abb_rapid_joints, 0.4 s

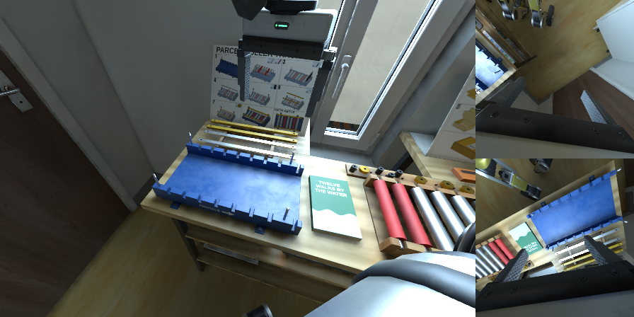R joints 146 48 -120 111 -52 92 -74, 359 -206 299, 0 0 -100, 79 62 0, 110. L joints 153 61 -123 101 -59 108 -144, 360 329 340, 0 0 -100, 0 100 0, 110. Torso joints 409. Base. Head -23 44. Camera 116 -32 437, 67 -28 -69, -39 -92 0
T_ROB_R: MoveAbsJ [145.8,47.5,-119.7,110.6,-52.1,92.3,-74.1], vmax, fine, tool0;
T_ROB_R: g_MoveTo 110.0;
T_ROB_L: MoveAbsJ [152.8,61.4,-123.0,100.9,-58.5,108.2,-143.7], vmax, fine, tool0;
T_ROB_L: g_MoveTo 110.0;
Set_torso [409.3];
Set_base [0.0,0.0,0.0];
Set_head [-22.9,43.5];

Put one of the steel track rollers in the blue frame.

T_ROB_R: MoveAbsJ [146.6,64.4,-122.0,118.0,-60.8,98.0,-48.2], vmax, fine, tool0;
T_ROB_L: MoveAbsJ [152.2,61.4,-122.3,100.7,-58.7,108.7,-143.6], vmax, fine, tool0;
